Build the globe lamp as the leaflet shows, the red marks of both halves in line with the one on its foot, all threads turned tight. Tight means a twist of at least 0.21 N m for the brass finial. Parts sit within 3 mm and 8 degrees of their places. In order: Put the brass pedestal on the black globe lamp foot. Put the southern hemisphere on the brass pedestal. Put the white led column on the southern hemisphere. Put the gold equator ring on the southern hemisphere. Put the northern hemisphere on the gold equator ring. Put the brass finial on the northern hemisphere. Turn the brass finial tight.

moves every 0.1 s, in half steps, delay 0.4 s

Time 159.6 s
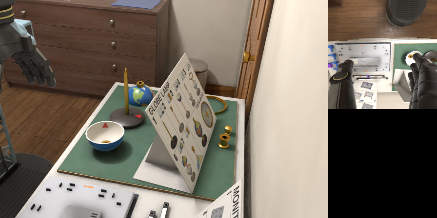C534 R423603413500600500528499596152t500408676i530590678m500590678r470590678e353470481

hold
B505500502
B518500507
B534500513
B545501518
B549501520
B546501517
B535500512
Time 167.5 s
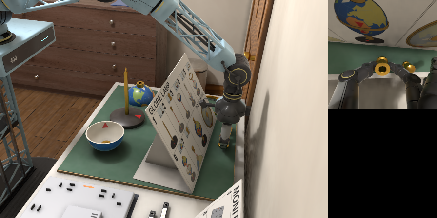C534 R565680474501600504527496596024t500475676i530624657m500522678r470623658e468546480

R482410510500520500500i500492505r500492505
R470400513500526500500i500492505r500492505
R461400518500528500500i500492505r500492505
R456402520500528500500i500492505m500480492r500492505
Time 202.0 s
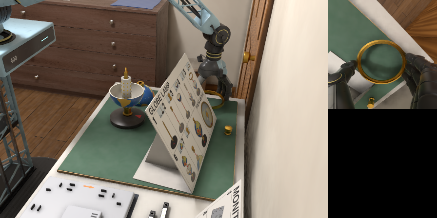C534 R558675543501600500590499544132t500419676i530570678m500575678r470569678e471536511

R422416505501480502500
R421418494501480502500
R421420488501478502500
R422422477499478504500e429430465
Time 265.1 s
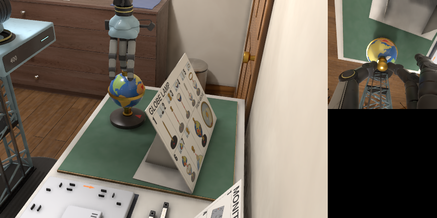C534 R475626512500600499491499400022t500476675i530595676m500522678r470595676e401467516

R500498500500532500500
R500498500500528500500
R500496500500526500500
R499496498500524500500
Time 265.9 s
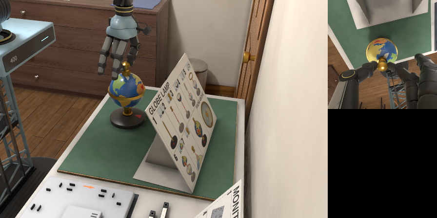C534 R475626512500600499444499417022t500476675i530595676m500522678r470595676e402467519

R499498498500510500500
R500500500500498500500
hold
hold
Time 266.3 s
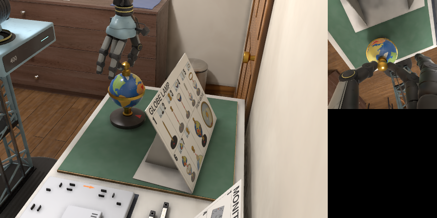C534 R475626512499600499436499423022t500476675i530595676m500522678r470595676e402468519

hold
hold
Rt500517494m500473489
Rt500507498m500489497
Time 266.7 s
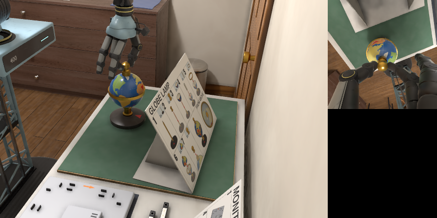C534 R475626512499600499436499423022t500476675i530595676m500522678r470595676e402468519

Rt500499500m500500501
Rm500501500
Rt500499500
Rm500500499
Rt500498499m500502499
Rt500493499i500508496m500506499r500508496
Rt500490500i500517491m500509500r500517491
Rt500493500i500520488m500506500r500520487
Rt500497500i500519487r500519487
Ri500513490r500512490
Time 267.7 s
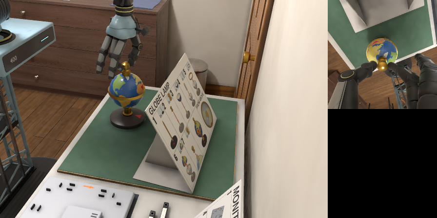C534 R475626512499600499435499424029t500473675i530595676m500525678r470595676e402468519

R500498500t500498500i500509493m500502500r500509493
R500486500t500494500i500505496m500506500
R499470498t500491500m500509500r500505496
R498454499t500489500i500501499m500511500
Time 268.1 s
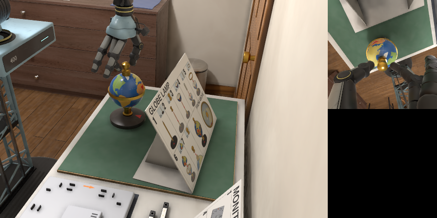C534 R475626512499600499435499424043t500466675i530618663m500532678r470619662e402468519

R494444502t500491500m500509500
R485440505
R471442507i500502498
R455452511
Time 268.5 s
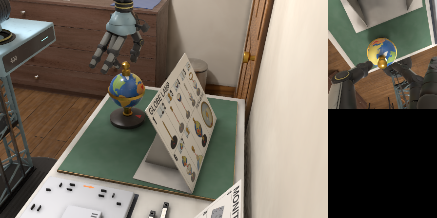C534 R475622512499600499435499424055t500460675i530624658m500538678r470623658e399467519

R444462515
R448470514
R459478510
R478490504
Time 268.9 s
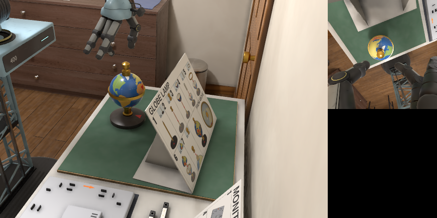C534 R471609513500600499435499424069t500453675i530623659m500545678r470623658e387463520

hold
hold
hold
hold
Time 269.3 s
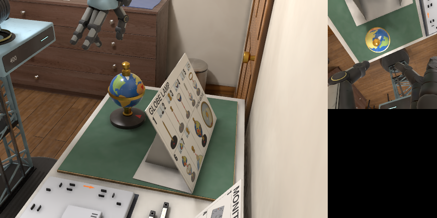C534 R461604515500600499435499424069t500453675i530623659m500545678r470623658e373460520

hold
hold
hold
hold
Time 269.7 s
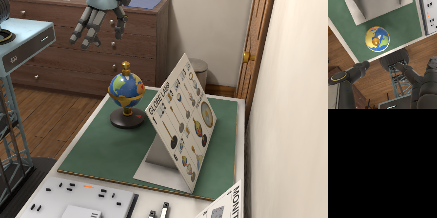C534 R461604515499600499435499424069t500453675i530623659m500545678r470623658e372460520

hold
hold
hold
hold
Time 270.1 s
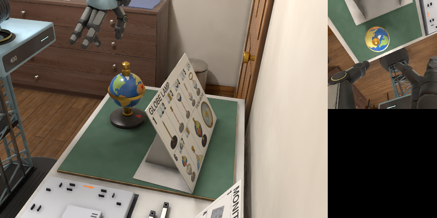C534 R461604515499600499435499424069t500453675i530623659m500545678r470623658e372460520

hold
hold
hold
hold
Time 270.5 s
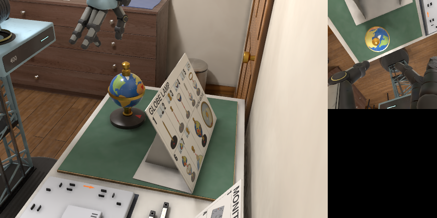C534 R461604515499600499435499424069t500453675i530623659m500545678r470623658e372460520

done
